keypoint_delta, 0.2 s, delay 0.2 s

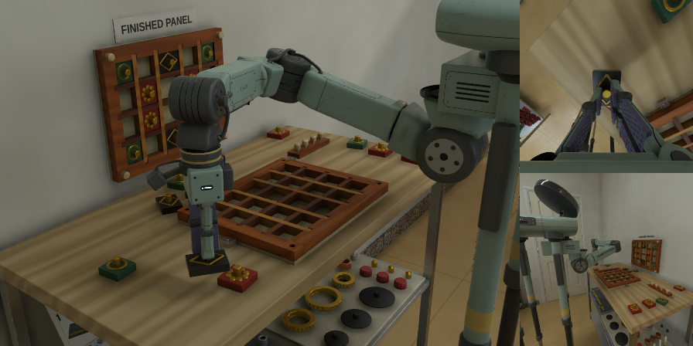R -102 455 807, -1 100 -1, -25 0 97, 12. Base. Camera 548, -1 38 93, 100 3 0

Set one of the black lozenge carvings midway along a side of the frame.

R519500602501501514501500489 B500500500
